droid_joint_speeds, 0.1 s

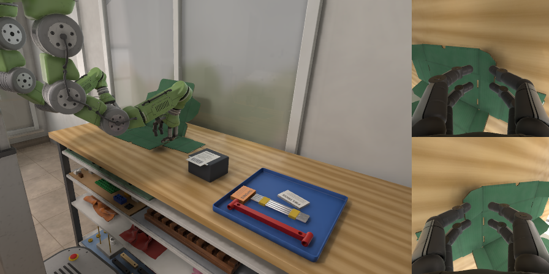R joints 13 -3 44 68 89 -147 -32, 501 -179 69, 0 46 -89, 1 89 46, 30, tips 18 -24 146, 18 22 146, -18 22 146, -18 -27 146. L joints 14 4 33 74 95 -154 -27, 507 189 71, -1 -46 -89, 1 89 -46, 28, tips 19 22 146, 18 -21 145, -18 -21 145, -18 26 146. Torso joints 733. Base. Camera -318 -994 508, 77 53 -36, 58 -82 3

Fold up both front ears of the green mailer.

[0.25, 0.05, -0.16, 0.00, 0.04, 0.11, -0.31, 0.73, 0.000, -0.014, 0.011, 0.000, 0.014, 0.002, 0.000, 0.011, 0.003, 0.000, 0.000, 0.000, 0.23, 0.04, -0.18, 0.04, -0.04, 0.16, -0.34, 0.72, 0.000, 0.000, 0.000, 0.000, 0.000, 0.000, 0.000, 0.000, 0.000, 0.000, 0.000, 0.000, 0.000, 0.000, 0.000, 0.00]
